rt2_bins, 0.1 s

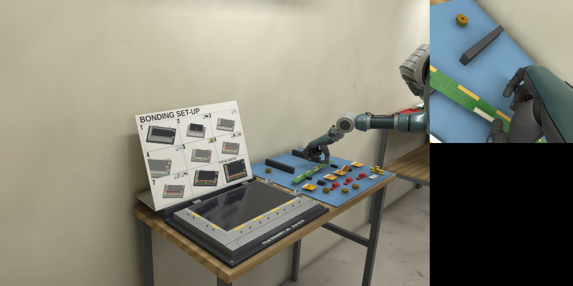R 190 -583 36, 0 1 -100, 75 -66 0, 22, tips 17 21 106, 17 73 108, 6 43 74, -10 40 66, -21 39 60. Base. Camera 693 796 565, -5 -95 -30, -100 5 1

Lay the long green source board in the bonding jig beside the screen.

0 127 126 128 128 128 128 197 128 128 128 128 128 128 128 128 128 128 128 128 128 128 128 128 128 128
